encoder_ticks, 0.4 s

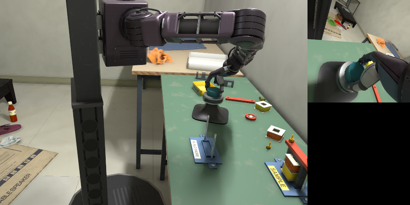R joints 103 43 -128 106 -46 40 105, 409 -88 911, 0 0 -100, -29 96 0, 55, tips 13 5 104, 20 72 105, 5 72 105, -8 34 55, -18 33 50. Torso joints 674. Base. Camera -135 -960 1338, 27 85 -44, 96 -29 4
3220,2534,589,3255,1527,2509,3237,55,13,5,104,20,72,105,5,72,105,-8,34,55,-18,33,50,674,0,0,2048

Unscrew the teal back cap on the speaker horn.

3152,2444,672,3117,1546,2783,2938,37,14,16,104,20,67,105,5,67,105,-8,34,54,-18,32,50,674,0,0,2048
